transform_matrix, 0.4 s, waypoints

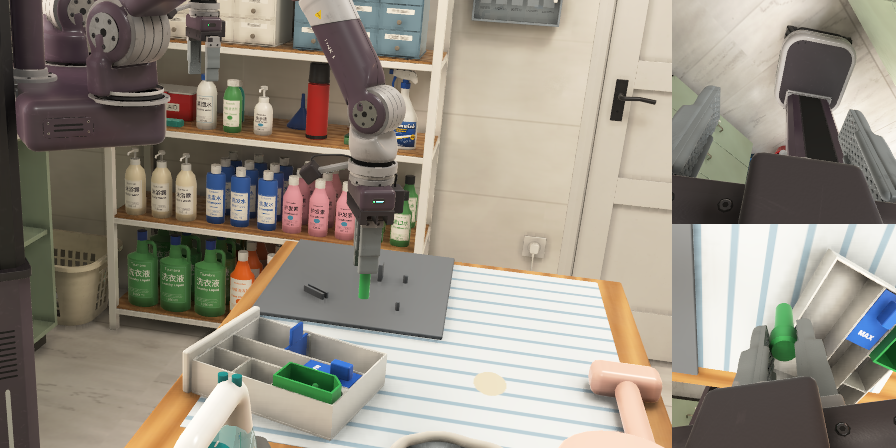R 293 -575 170, 1 1 -100, -33 -94 -1, 20. L 348 223 322, 0 0 -100, 0 -100 0, 94. Base. Camera -325 -1513 601, 49 81 -32, 87 -50 6
right matrix: 0.944 -0.330 0.011 0.293 -0.330 -0.944 0.008 -0.575 0.007 -0.011 -1.000 0.170; gripper: 0.020
left matrix: 1.000 0.000 -0.003 0.348 0.000 -1.000 -0.001 0.223 -0.003 0.001 -1.000 0.322; gripper: 0.094
base: 0.000 0.000 0.000

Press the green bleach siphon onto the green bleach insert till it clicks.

right matrix: 0.894 -0.447 0.002 0.169 -0.448 -0.894 0.005 -0.677 0.000 -0.006 -1.000 0.165; gripper: 0.000
left matrix: 1.000 0.000 -0.001 0.347 0.000 -1.000 0.000 0.223 -0.001 0.000 -1.000 0.322
